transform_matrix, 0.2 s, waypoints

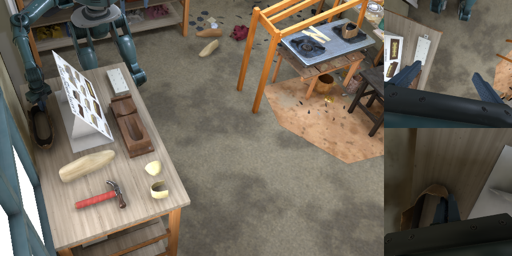R 524 -527 38, 0 -2 -100, -36 93 -2, 4. L 415 36 367, 0 0 -100, 0 100 0, 110. Base. Camera 1954 -656 1476, -52 38 -77, 52 85 7
right matrix: -0.931 -0.364 0.003 0.524 -0.364 0.931 -0.021 -0.527 0.005 -0.020 -1.000 0.038; gripper: 0.004
left matrix: -1.000 0.000 0.000 0.415 0.000 1.000 -0.001 0.036 0.000 -0.001 -1.000 0.367; gripper: 0.110
base: 0.000 0.000 0.000

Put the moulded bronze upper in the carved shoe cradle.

right matrix: -0.931 -0.365 0.002 0.524 -0.365 0.931 -0.020 -0.527 0.005 -0.019 -1.000 0.038; gripper: 0.000
